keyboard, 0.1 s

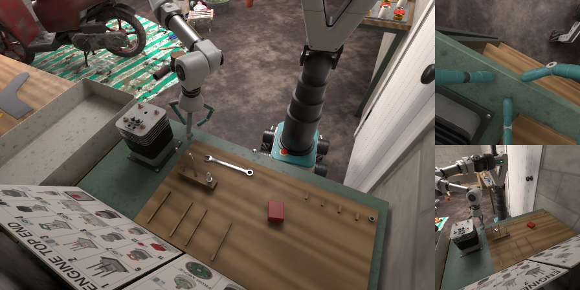R -148 674 613, -16 99 7, 83 17 -54, 46, tips 0 -29 168, 25 15 167, -25 15 168. Base. Camera 662, -6 78 62, 100 7 0

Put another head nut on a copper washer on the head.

> r6 s4 k1 e2 l1 x1
